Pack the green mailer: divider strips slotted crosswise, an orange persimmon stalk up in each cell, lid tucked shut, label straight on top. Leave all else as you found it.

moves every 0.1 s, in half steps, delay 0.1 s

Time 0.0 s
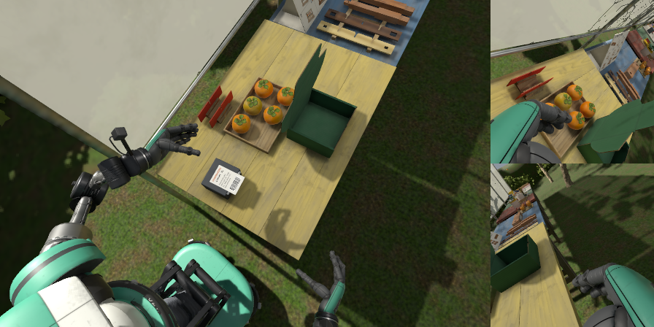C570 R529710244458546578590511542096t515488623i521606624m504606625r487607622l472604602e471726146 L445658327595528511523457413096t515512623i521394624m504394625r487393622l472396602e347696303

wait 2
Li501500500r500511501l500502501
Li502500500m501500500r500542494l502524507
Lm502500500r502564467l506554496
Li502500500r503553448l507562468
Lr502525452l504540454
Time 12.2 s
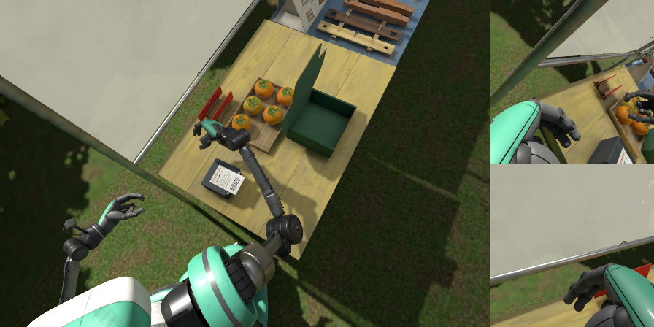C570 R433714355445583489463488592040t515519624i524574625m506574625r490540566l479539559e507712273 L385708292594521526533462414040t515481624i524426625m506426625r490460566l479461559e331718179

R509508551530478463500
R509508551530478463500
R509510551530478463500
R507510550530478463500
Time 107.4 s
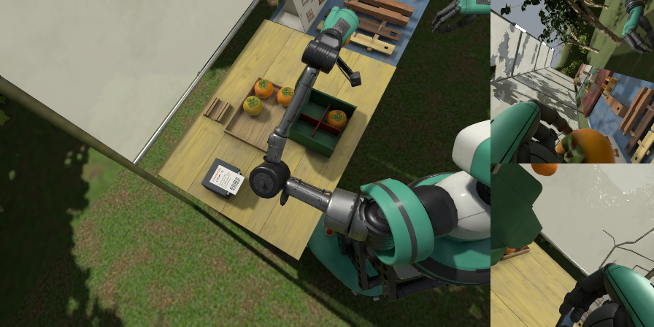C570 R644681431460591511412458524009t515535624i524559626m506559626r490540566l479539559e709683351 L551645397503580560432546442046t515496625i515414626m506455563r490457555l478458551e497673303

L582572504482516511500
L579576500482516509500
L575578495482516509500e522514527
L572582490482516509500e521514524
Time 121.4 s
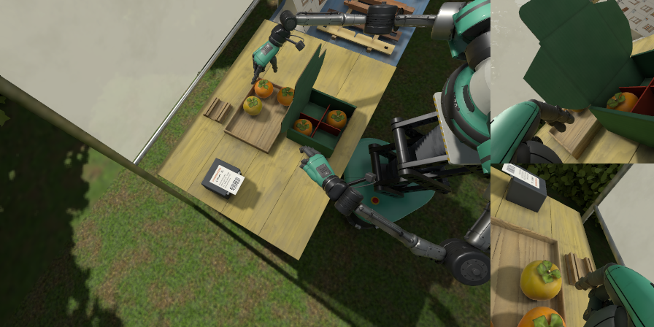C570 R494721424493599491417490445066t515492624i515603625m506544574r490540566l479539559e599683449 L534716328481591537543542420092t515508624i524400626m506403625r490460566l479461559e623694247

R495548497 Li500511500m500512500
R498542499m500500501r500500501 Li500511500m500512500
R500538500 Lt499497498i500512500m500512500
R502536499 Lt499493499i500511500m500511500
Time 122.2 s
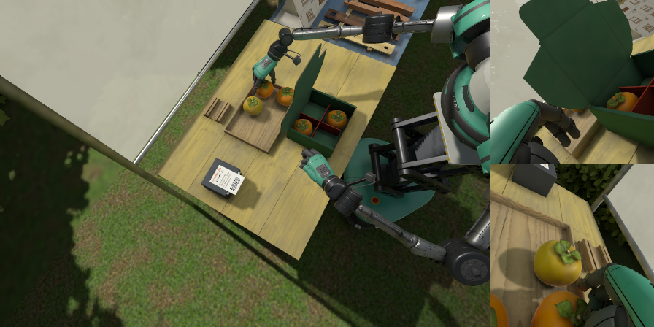C570 R493737424493599491417490445065t515493624i515601625m506544574r490541566l478540559e599688443 L534716328481591537543542420047t515486625i524424626m506424626r490460566l479461559e623694247

Lt500499500i500502500m500501500r499500500l500499500
Lt500495500i500501500
Rt500504500i500498500 Lt500499500r500500501l500500501
Rt500509500i500493500 Lt500493499i500503499m500502499r500500499l500500499
Rt500513500i500489500 Lt500498500i500499500m500499500r501500500l500501500
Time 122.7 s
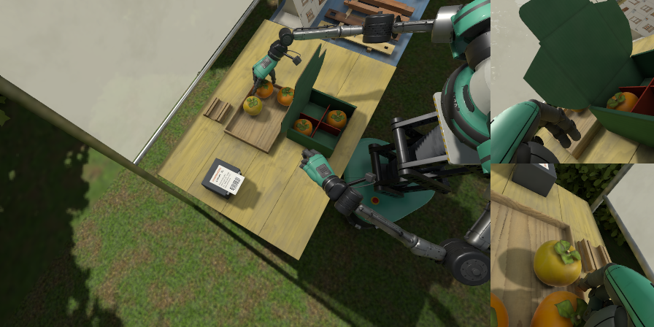C570 R493737424493599491417490445064t515493624i515600625m506544574r490541566l478540559e599688444 L534716328481591537543542420043t515484624i524426625m506426625r490460566l479461559e623694247

Rt500512500i500489500 Lt500496500i500501500m500501500
Rt500499500i500489500 Lt500500501i500498500m500498500r500500501
Rt500503501i500498501 Lm500499500
Rt500511501i500492501m500500497r500500497l501500498 Li500499500
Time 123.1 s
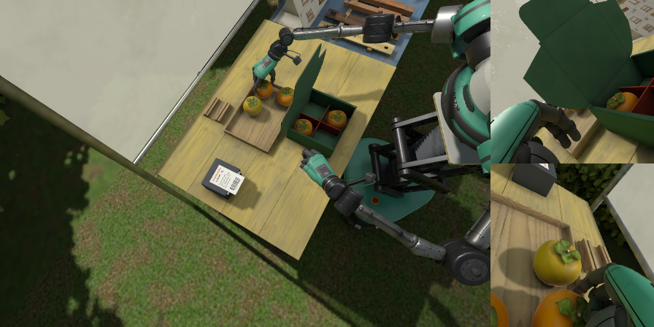C570 R493737424493599491417490445049t515503624i515590625m506544574r490541566l478540559e599688444 L534716328481591537543542420039t515480624i524427625m506427625r490460566l478461559e623694247

Rt501521500i501489501
Rt501518500i501487500m500500497r500500497l501500497
Ri501486500m500500497r500500497
Ri501485500m500500497r500500497l500500498
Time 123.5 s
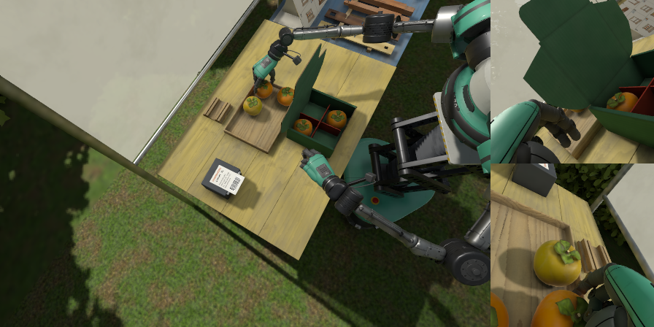C570 R494736424493599491417490445046t515505625i515589626m506544571r490540563l479540557e599688444 L534716328481591537543542420040t515481625i524426625m506426625r490460566l478461559e623694247

Rt501516499m500500497r500500497l500500498
Rm500500497r500500497l500500498
R500496500
R500480500t500515499i500485499m500500497r500501497l500501498
R500458500e499482513
R500430500m500500497l500501498e499472519
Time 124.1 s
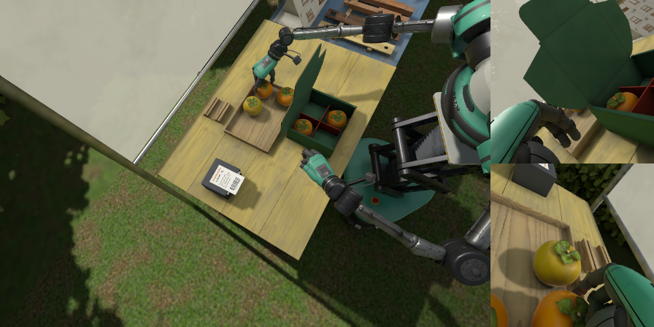C570 R493736424493599491417490445045t515506625i515588626m506544566r490540559l479540554e599688444 L534716328481591537543542420040t515481625i524426625m506426625r490460566l478461559e623694247

R500414500
R502420499i501486500m500501498r499501499l500501498
R502434499
R500462500
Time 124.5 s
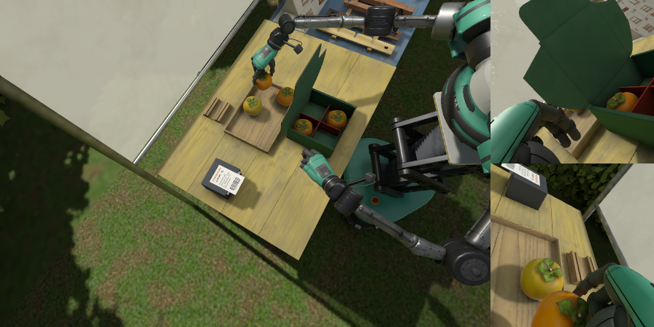C570 R493721424493599491417490445045t515506625i515588626m506544563r490541557l478541552e598682447 L534716328481591537543542420040t515481625i524426625m506426625r490460566l478461559e623694247

R500484500r500501499
hold
hold
hold
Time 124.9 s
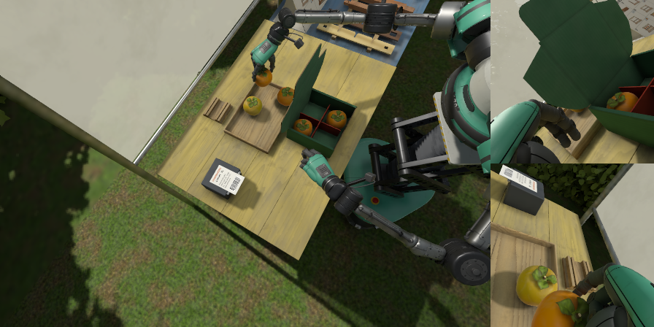C570 R493716424493599491417490445045t515506625i515588626m506545563r490543556l478542551e598681448 L534716328481591537543542420040t515481625i524426625m506426625r490460566l478461559e623694247

hold
R503466487497500503500
R505432472493500504500
R506406461489500505500t501518499i501483499
R509400456489500505500
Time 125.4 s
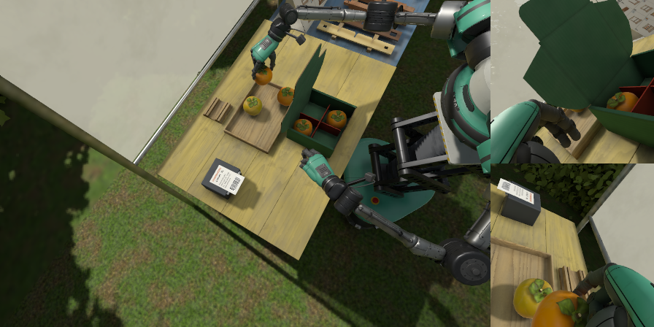C570 R494705419491599487417485446045t515506625i515588626m506545563r490543556l478542551e598679449 L534716328481591537543542420040t515481625i524426625m506426625r490460566l478461559e623694247

R509394454487500505500
R509392454486502504500
R513396453486502504500e492468500
R518396452486500504500
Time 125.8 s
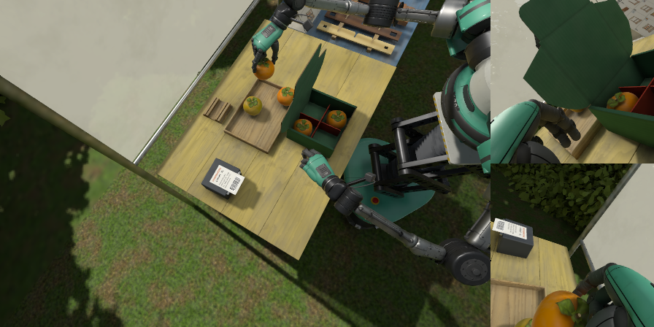C570 R496683409488597478417478448045t515506625i515587626m506545563r490543556l478542551e597673448 L534716328481591537543542420040t515481625i524426625m506426625r490460566l478461559e623694247

R525398452488500503500
R531398451488500503500
R537404451490500503500
R543406450490500503500
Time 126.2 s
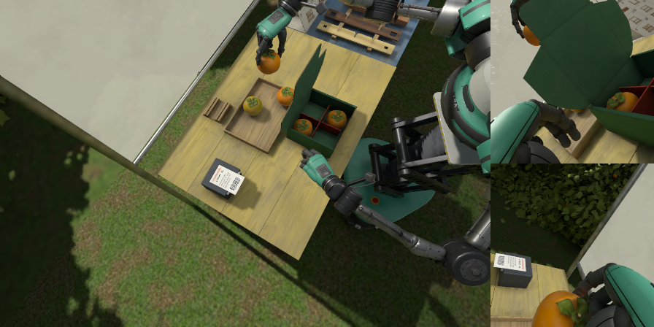C570 R502663398486594470418472450045t515506625i515587626m506545563r490543556l478542551e595668448 L534716328481591537543542420040t515481625i524426625m506426625r490460566l478461559e623694247

R550410446492500502500
R556416444494500500500
R563424442495502497500
R571436440e501474502
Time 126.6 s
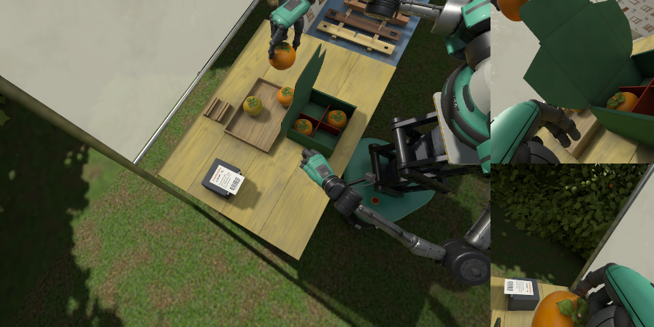C570 R511647388485593467418469452045t515506625i515587626m506545563r490543556l478542551e595664447 L534716328481591537543542420040t515481625i524426625m506426625r490460566l478461559e623694247

R580460436501506496500
R584488435504510493500
R577528439508514492500
R565562448510516491500
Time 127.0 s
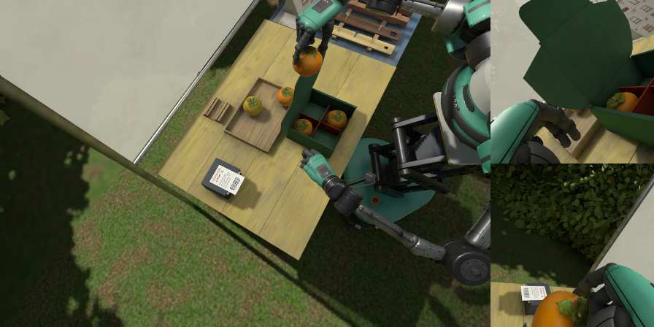C570 R528641374486594469414473456045t515506625i515587626m506545563r490543556l478542551e595661448 L534716328481591537543542420040t515481625i524426625m506426625r490460566l478461559e623694247

R548588461513516493500
R536600472513514493500
R529604478513512493500
R528606482513512493500
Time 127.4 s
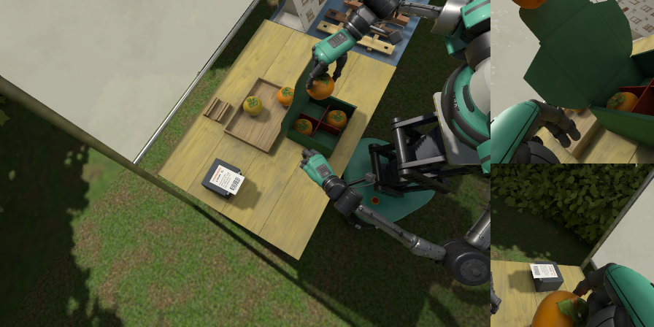C570 R537661367488597479408481464045t515506625i515587626m506545563r490543556l478542551e596667449 L534716328481591537543542420040t515481625i524426625m506426625r490460566l478461559e623694247

R529606486511510493500e511534510
R530606488511508493500
R532606489511506493500
R537604490511506493500
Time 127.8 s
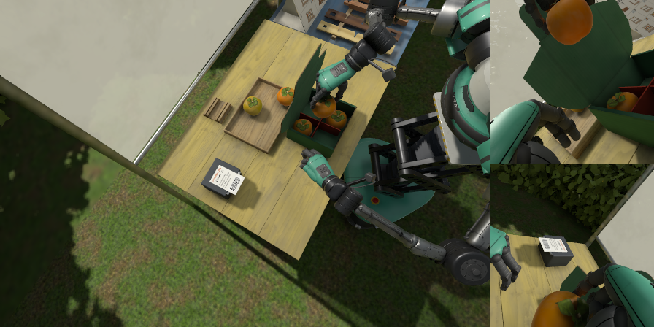C570 R543684364492599488405488470045t515506625i515587626m506545563r490543556l478542551e598674450 L534716328481591537543542420040t515481625i524426625m506426625r490460566l478461559e623694247

R541602491509504494500
R541598491509504496500
R535582493507504496500e513528503
R528558495505502497500e509516502
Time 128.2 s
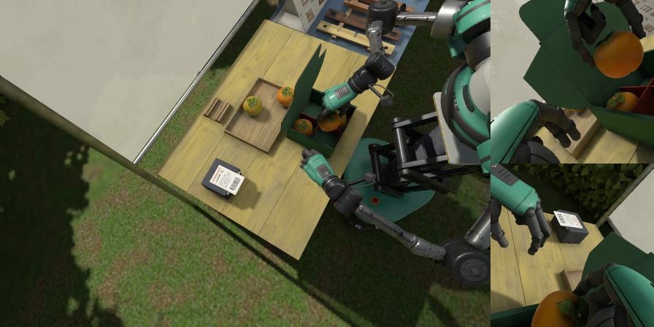C570 R552705363496600494404494473045t515506625i515587626m506545563r490543556l478542551e601683451 L534716328481591537543542420040t515481625i524426625m506426625r490460566l478461559e623694247

R514530498
R506510498
hold
hold
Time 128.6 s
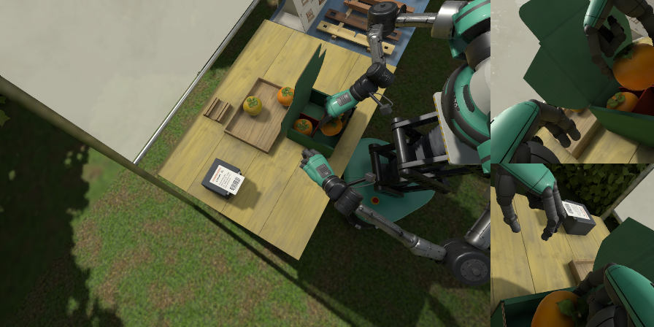C570 R554711362497600496404496473045t515506625i515587626m506545563r490543556l478542551e602686451 L534716328481591537543542420040t515481625i524426625m506426625r490460566l478461559e623694247

hold
hold
hold
R501496502
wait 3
R499518496499508498500
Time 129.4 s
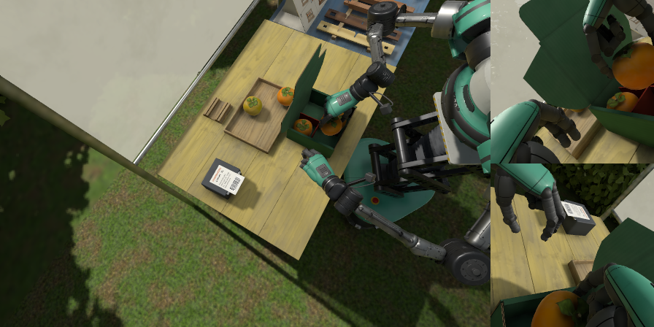C570 R554711363497600496404496473045t515506625i515587626m506545563r490543556l478542551e602686451 L534716328481591537543542420040t515481625i524426625m506426625r490460566l478461559e623694247

R498540492499514498500
R500552492
R501554498500504500500
R500554500
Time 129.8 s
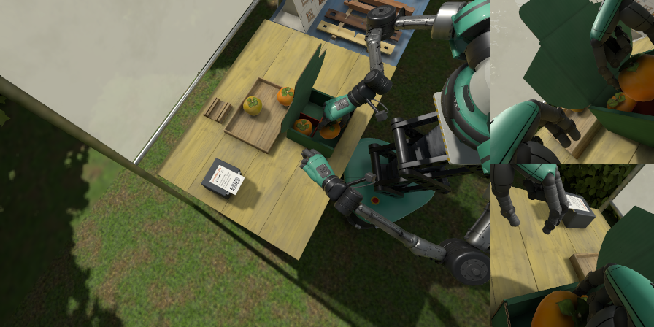C570 R554718361498600496402497479045t515506625i515587626m506545563r490543556l478542551e603689450 L534716328481591537543542420040t515481625i524426625m506426625r490460566l478461559e623694247

R501554502
R500544500
R502534499
R502528499e505506503
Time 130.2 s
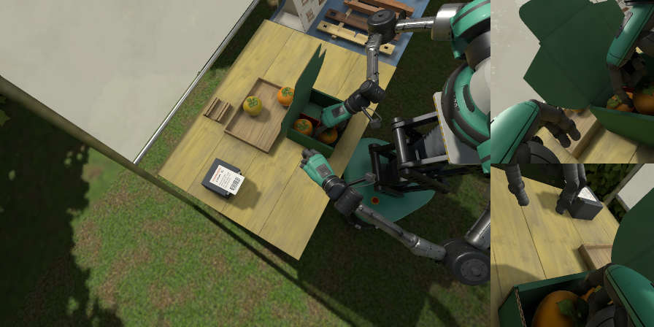C570 R554729361498600496402497479045t515506625i515587626m506545563r490543556l478542551e605694450 L534716328481591537543542420040t515481625i524426625m506426625r490460566l478461559e623694247

R501526502e505504503
R501524502e505506503
R500522500e504508501
R500514500e504504499
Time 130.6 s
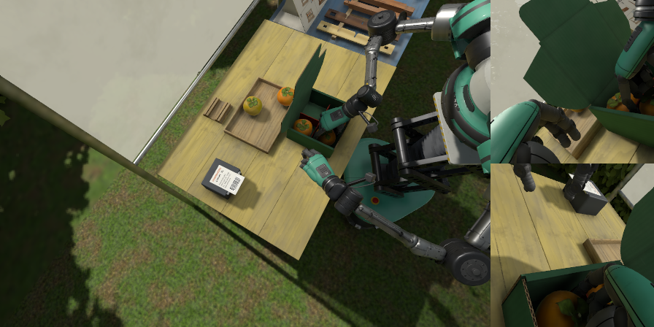C570 R554735361498600496402497479045t515506625i515587626m506545563r490543556l478542551e606695450 L534716328481591537543542420040t515481625i524426625m506426625r490460566l478461559e623694247

Re502500499
hold
hold
R502500499t500513500i501488500
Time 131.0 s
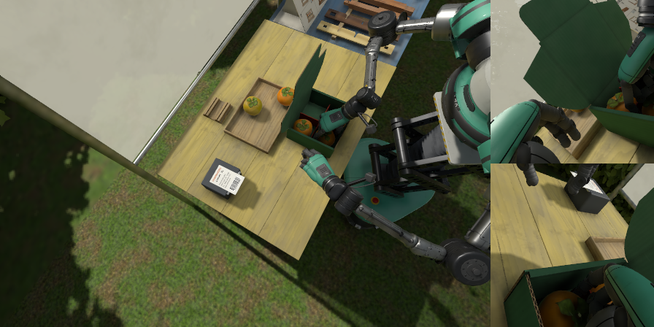C570 R554737361498600496402497479045t515506625i515587626m506545563r490543556l478542551e607696450 L534716328481591537543542420040t515481625i524426625m506426625r490460566l478461559e623694247

Rt500504500i500496500
Rt500499500i500501500
Rt500499500i500501500
Rt500498500i500501500
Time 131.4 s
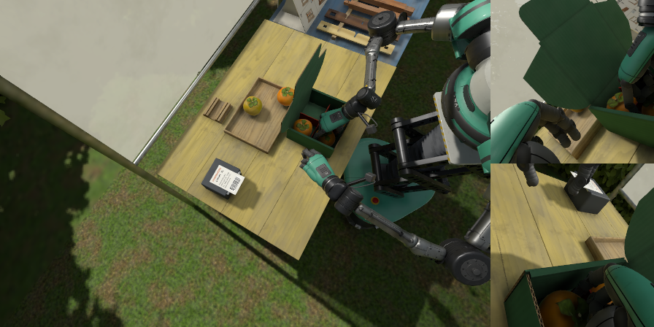C570 R554737361497600496402497479047t515505624i515589625m506545563r490543556l478542551e607696450 L534716328481591537543542420040t515481625i524426625m506426625r490460566l478461559e623694247

Rt500498500i500502500
Rt500498500
hold
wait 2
R498474501
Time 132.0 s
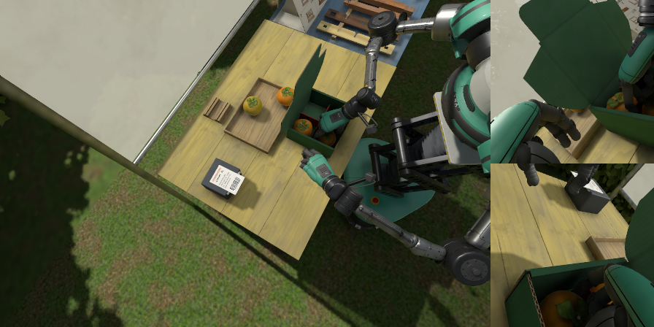C570 R554737361498600496402497479052t515501624i514591625m506545563r490543556l478542551e607696450 L534716328481591537543542420040t515481625i524426625m506426625r490460566l478461559e623694247

R498446501
R499428502m500499503r500499502l500499502
R499422502501500502500i500501500m500499507r500499504l500499503
R496414501499498504500m500499509r500497505l501498506e482466501
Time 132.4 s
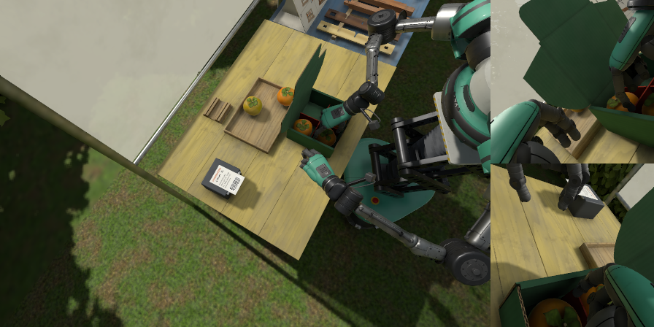C570 R554728362498600496402497479052t515501624i514591625m506545563r490542556l478542551e605693450 L534716328481591537543542420040t515481625i524426625m506426625r490460566l478461559e623694247

R492404502498496507500r500499506l500499504e483460505
R486396508495494512500m500500505e488462509
R480390509494492518500r500500504l500500502e491462515
R478388512493492520500r500500502e493460514
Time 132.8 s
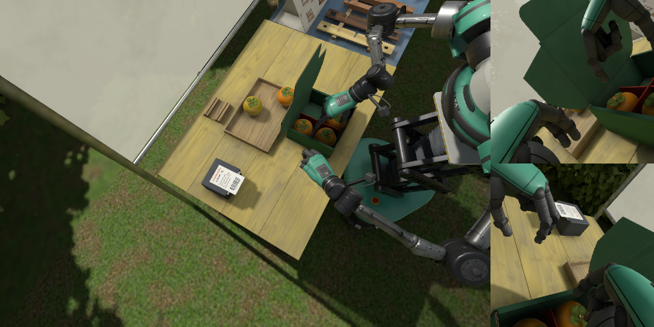C570 R552709362492600494403491477051t515501624i514592625m506543572r490540563l478540556e602686451 L534716328481591537543542420040t515481625i524426625m506426625r490460566l478461559e623694247

R476386512493490522500r500500502e495460514
R475388517493490522500l501500502e500462516
R477392523495492522500r500500501
R479394532495492520500
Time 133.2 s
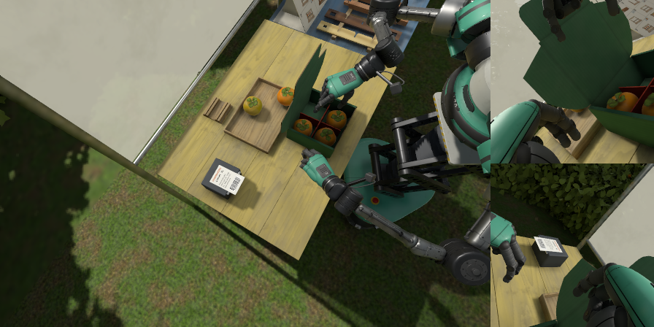C570 R546685365477597488408475471051t515501624i514592625m506543574r490540565l478540558e601678454 L534716328481591537543542420040t515481625i524426625m506426625r490460566l478461559e623694247

R482396542497492519500l500499501
R483400554499494521500
R483406562499494521500
R484414572501492520500
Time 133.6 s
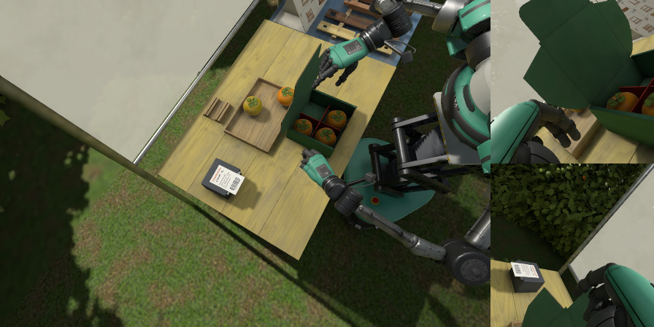C570 R542663373464592485414461467051t515501624i514592625m506543574r490540566l479539560e603671459 L534716328481591537543542420040t515481625i524426625m506426625r490460566l478461559e623694247

R482422581505490517500e538476544
R480434590508490516500e545478546
R478450597512486513500
R471478601519476510500
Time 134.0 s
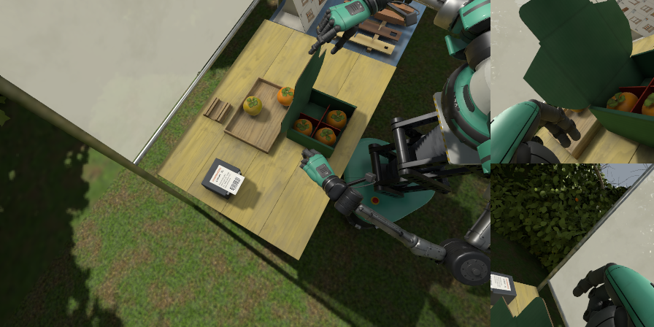C570 R538647389453587485422451460051t515501624i514592625m506543574r490540566l478539560e611666468 L534716328481591538543542420040t515481625i524426625m506426625r490460566l478461559e623694247

R459506597526466506500
R449540573530454503500
R445568543531448498500
R447590512529444492500
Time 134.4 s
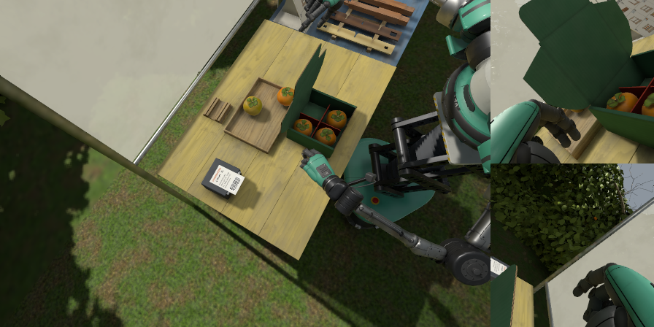C570 R530647409452587488437456436051t515501624i514592625m506543574r490540566l478539560e618667473 L534716328481591537543542420040t515481625i524426625m506426625r490460566l478461559e623694247

R453600494526446489500
R461606485520450489500
R469608485515456488500
R477612490513460486500
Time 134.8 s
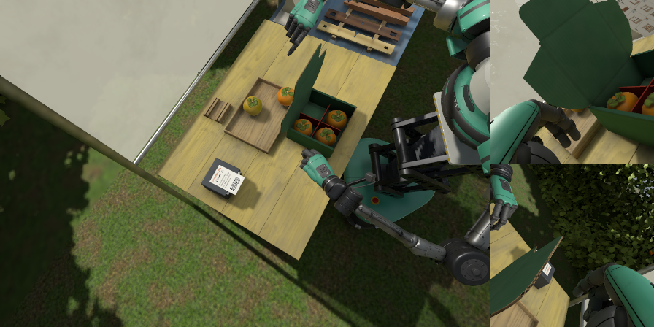C570 R520667409463592487464473410051t515501624i514592625m506543574r490540566l478539560e610671466 L534716328481591537543542420040t515481625i524426625m506426625r490460566l478461559e623694247

R481612492512466484500
R490612501510472483500
R496614509508476481500
R501612518506482482500e485516475
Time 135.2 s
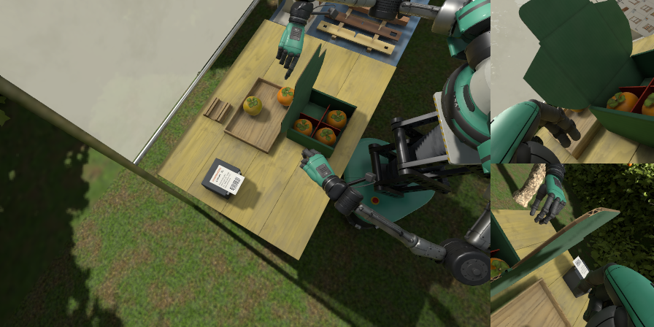C570 R517694408479597487488484402051t515501624i514592625m506543574r490540566l478539560e602678455 L534716328481591537543542420040t515481625i524426625m506426625r490460566l478461559e623694247

R503606520506484482500e487512474
R505588517506488484500
R504566514505490488500
R502534508
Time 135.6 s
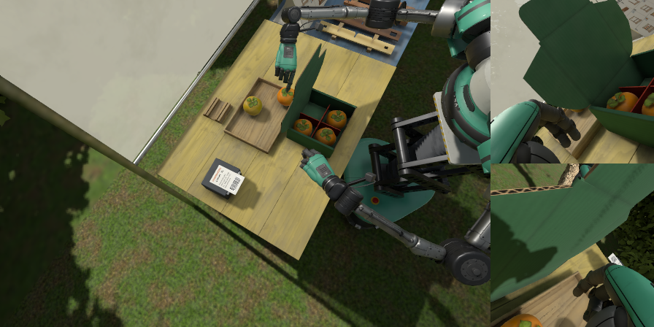C570 R517713412492599488496488401051t515501624i514592625m506543574r490540566l478539560e600679451 L534716328481591537543542420040t515481625i524426625m506426625r490460566l478461559e623694247

hold
R502500501
hold
R500504500t500497500i500503500
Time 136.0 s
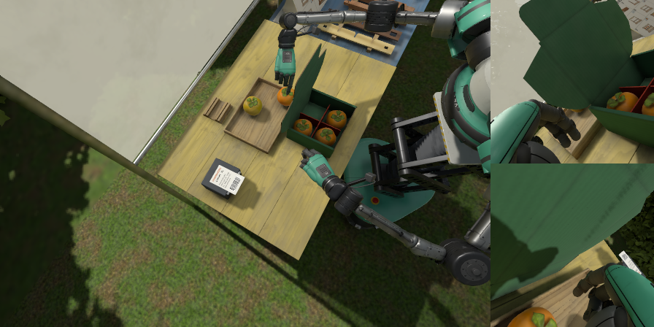C570 R518718413494599489498489401051t515501624i514592625m506543574r490540566l478539560e599680450 L534716328481591537543542420040t515481625i524426625m506426625r490460566l478461559e623694247

R501524498t500491500i500509500
R503544497
R504550499
R502546499499500498500
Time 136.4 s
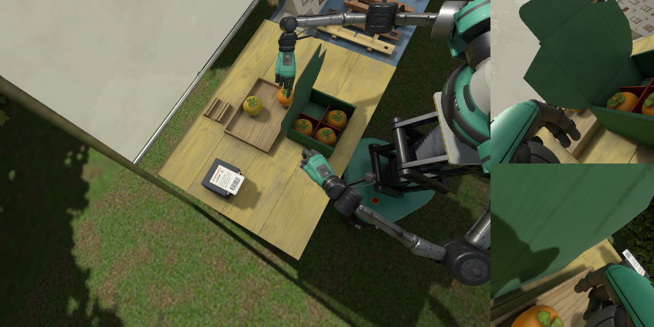C570 R518723412494599490498490401063t514494625i514601625m506543574r490540566l478539560e600682449 L534716328481591537543542420040t515481625i524426625m506426625r490460566l478461559e623694247

R502540499
R500538500
R500536500
R500532500
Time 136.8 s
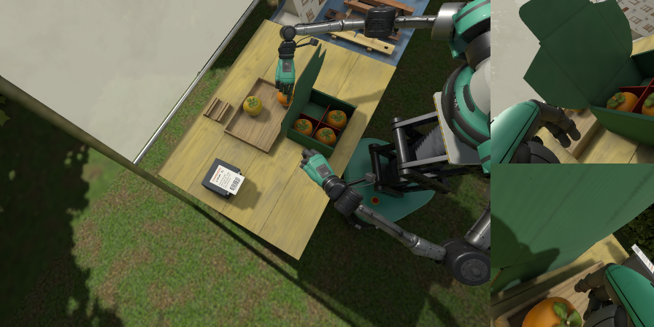C570 R518733412495599489498489401064t514492624i514600625m506543574r490540566l478539560e600686447 L534716328481591537543542420040t515481625i524426625m506426625r490460566l478461559e623694247

R502520499
hold
hold
hold
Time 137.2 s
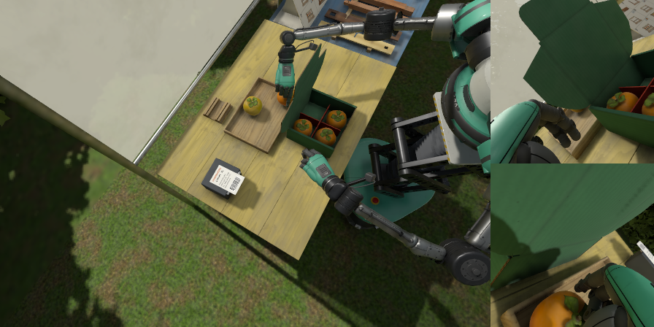C570 R518736412495599489498489401064t515492624i514600625m506543574r490540566l478539560e600687446 L534716328481591537543542420040t515481625i524426625m506426625r490460566l478461559e623694247

Rt501505500i501497500
Rt501510500i501491500
Rt500511500i500491500
Rt500510500
Rt499500500i500501499
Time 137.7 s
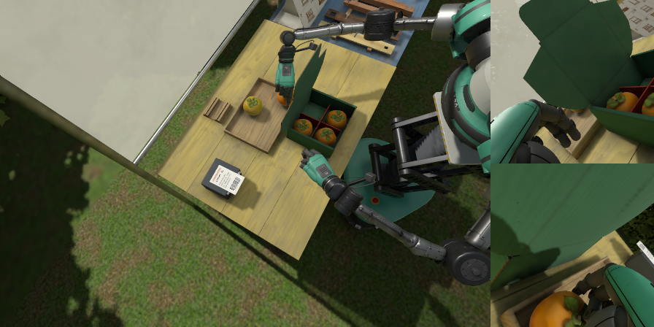C570 R518736412495599489498489401052t515500625i515591626m506543574r490540566l478539560e600687447 L534716328481591537543542420040t515481625i524426625m506426625r490460566l478461559e623694247

Rt500505501i500498501l500501499
Rt501510501i501490502m500500497r500500497l501500497
Rt501517500i501485501
Rm500500497r500500497l501501497
